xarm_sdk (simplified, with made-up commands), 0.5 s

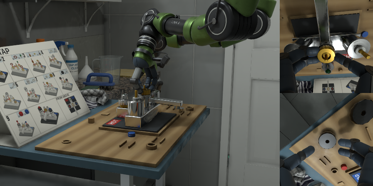R 565 -279 50, 0 0 -100, -86 51 0, 49, tips 0 -34 131, 12 33 132, -12 33 132. L 478 -3 113, 0 0 -100, 17 99 0, 29, tips 0 24 128, 12 -22 130, -12 -21 130. Base. Camera 52 1174 379, 34 -92 -21, -94 -35 0
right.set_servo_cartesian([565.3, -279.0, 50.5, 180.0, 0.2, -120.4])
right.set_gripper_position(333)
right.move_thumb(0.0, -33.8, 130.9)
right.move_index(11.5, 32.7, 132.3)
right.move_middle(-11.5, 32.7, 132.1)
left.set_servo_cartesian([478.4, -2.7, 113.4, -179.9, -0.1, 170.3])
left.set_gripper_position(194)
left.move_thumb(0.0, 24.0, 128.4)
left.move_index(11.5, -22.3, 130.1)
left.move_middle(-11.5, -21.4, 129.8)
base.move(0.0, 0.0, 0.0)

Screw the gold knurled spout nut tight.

right.set_servo_cartesian([565.0, -279.2, 50.7, 180.0, 0.2, -120.4])
right.set_gripper_position(334)
right.move_thumb(0.0, -33.9, 130.8)
right.move_index(11.5, 31.9, 132.3)
right.move_middle(-11.5, 33.0, 132.2)
left.set_servo_cartesian([477.2, -3.2, 113.6, -179.9, 0.0, 119.6])
left.set_gripper_position(90)
left.move_thumb(0.0, 12.4, 123.0)
left.move_index(11.5, -12.4, 126.1)
left.move_middle(-11.5, -12.5, 126.8)
base.move(-0.1, 0.1, 0.0)
